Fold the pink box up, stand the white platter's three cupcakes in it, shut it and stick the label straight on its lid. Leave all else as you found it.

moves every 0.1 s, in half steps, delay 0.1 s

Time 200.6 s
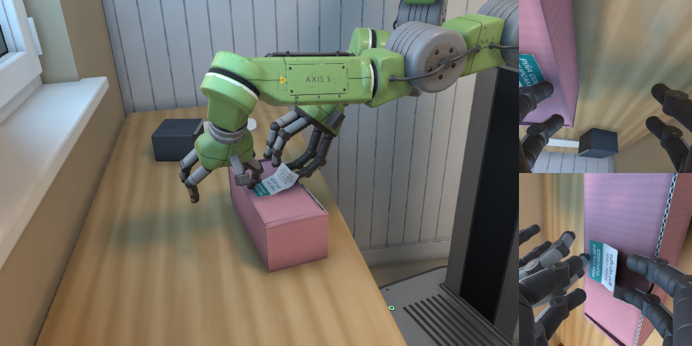C527 R508601448437574476567567531039t518472647i518528646m482526647r482472647e584585525 L477605439479586546407498462090t518550646i518445646m482450646r482550646e564551434

hold
Li500512501
R498500502m500501499
Rm500500499 Li500510501
hold
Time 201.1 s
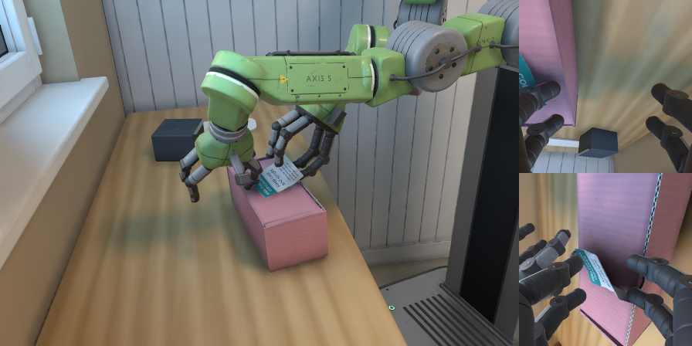C527 R509601448439575476569566531039t518472647i518528646m482529647r482472647e583585524 L477604439479586546407498462085t518551646i518450646m482450646r482550646e564551434

R498500502
hold
hold
Rm500499500 Li500506501
Rm500499501 Li500505501
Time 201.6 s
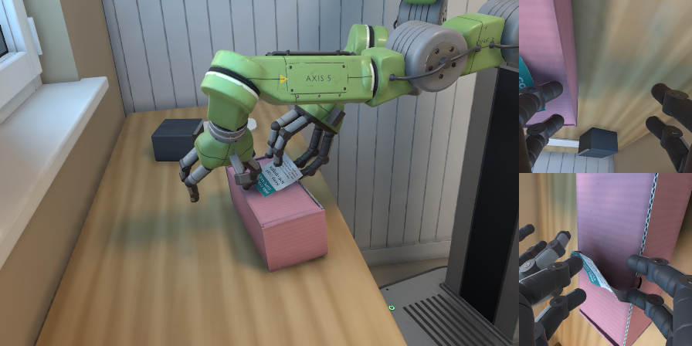C527 R509601449439575476569566531039t518472647i518528646m482529646r482472647e583585524 L477604439479586546407498462083t518551646i518452647m482450646r482550646e564551434

hold
Li500504501
hold
Li500504501
Li500504501
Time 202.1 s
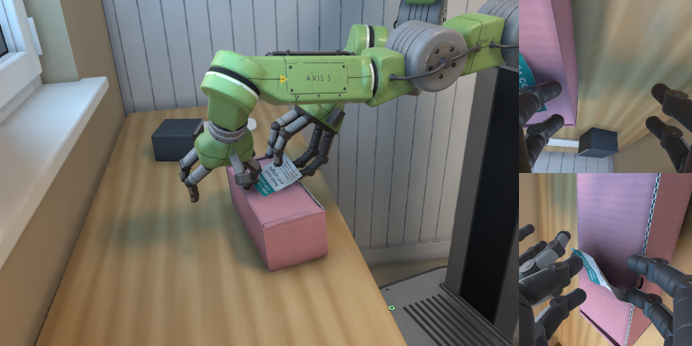C527 R509601449439575476569566531039t518472647i518528646m482528647r482472647e583585524 L477604439479586546407498462084t518551646i518451647m482450646r482550646e564551434

hold
hold
hold
hold
hold
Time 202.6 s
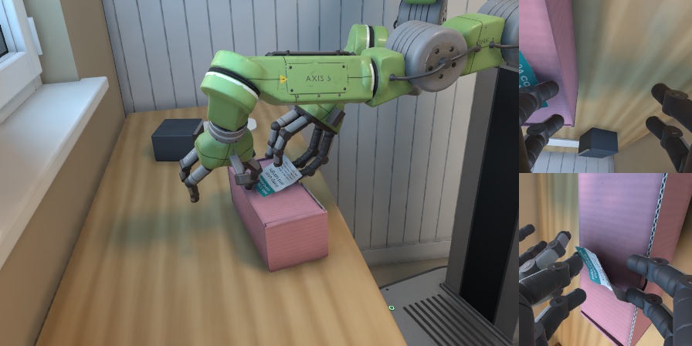C527 R509601449439575476569566531039t518472647i518528646m482528647r482472647e583585524 L477604439479586546407498462087t518551646i518448647m482450646r482550646e564551434

R500500500496504499500m500500499
R502498498490508498500 Li500508500
R502498498487508496500
R502498498487508496500
R502498498488508498500 Li500508501
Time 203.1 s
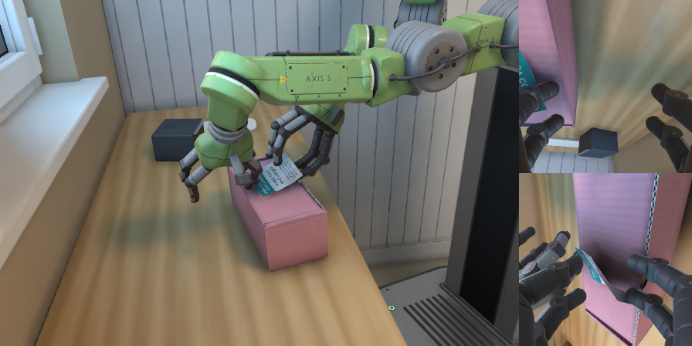C527 R509601448439575474571566523039t518472647i518528646m482528646r482472647e584585525 L477605439479586546407498462086t518550646i518449646m482450646r482550646e564551434

R502498498488510498500
R502498498488510498500m500500501
R502496498485508496500
R502498498485508496500
R502498498488508498500
